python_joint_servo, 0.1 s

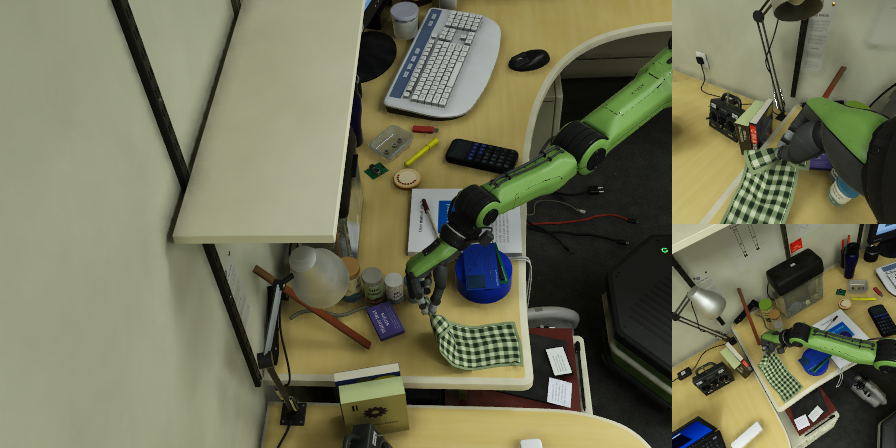R joints 77 3 26 -52 40, 848 -183 133, 33 35 -87, 83 -55 9, 0, tips 15 40 125, 16 53 126, 6 44 68, -10 41 60. Torso joints 494. Camera 1475 540 1452, -36 -57 -74, -77 63 -12
arm.servo_j([1.336, 0.058, 0.446, -0.909, 0.690])
arm.gripper.move(0.000)
arm.move_thumb(0.015, 0.040, 0.125)
arm.move_index(0.016, 0.053, 0.126)
arm.move_middle(0.006, 0.044, 0.068)
arm.move_ring(-0.010, 0.041, 0.060)
torso.move(0.494)

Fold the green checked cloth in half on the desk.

arm.servo_j([1.354, 0.059, 0.465, -0.948, 0.688])
arm.move_thumb(0.015, 0.047, 0.123)
arm.move_index(0.018, 0.044, 0.123)
arm.move_middle(0.006, 0.044, 0.067)
arm.move_ring(-0.010, 0.041, 0.061)
